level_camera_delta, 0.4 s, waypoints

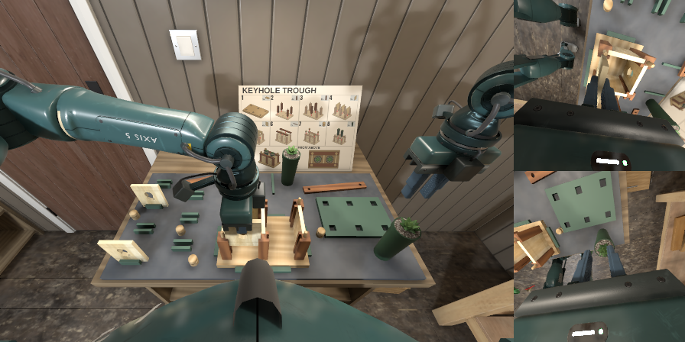R 326 325 267, 0 100 -1, 100 0 0, 28. L -31 375 220, 0 100 0, 0 0 100, 8. Base. Head 0 45. Camera 555, 0 71 71, 100 0 0

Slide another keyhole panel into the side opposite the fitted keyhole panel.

R500500500500500500500 L501555500501500500492 B500500500
